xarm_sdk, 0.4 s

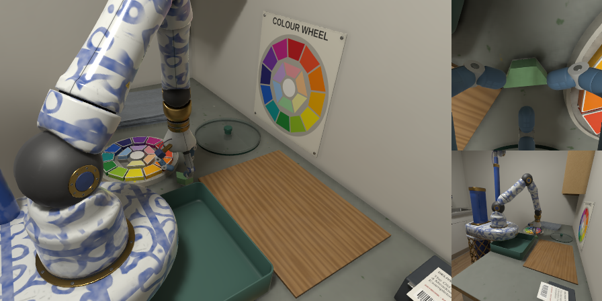R 355 262 47, 0 0 -100, -2 100 0, 44, tips 0 -31 132, 26 15 132, -26 15 132. Base. Camera 71 -413 614, 45 69 -56, 85 -53 3
arm.set_servo_cartesian([354.7, 261.7, 47.2, -179.8, 0.1, -178.9])
arm.set_gripper_position(263)
arm.move_thumb(0.0, -30.5, 132.3)
arm.move_index(25.7, 15.0, 131.9)
arm.move_middle(-25.7, 14.6, 132.0)
base.move(0.0, 0.0, 0.0)

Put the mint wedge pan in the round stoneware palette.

arm.set_servo_cartesian([354.5, 260.0, 45.4, -179.7, 0.1, -214.2])
arm.set_gripper_position(253)
arm.move_thumb(0.0, -30.2, 132.1)
arm.move_index(24.0, 14.0, 131.7)
arm.move_middle(-24.0, 13.9, 131.9)
base.move(0.0, 0.2, 0.0)
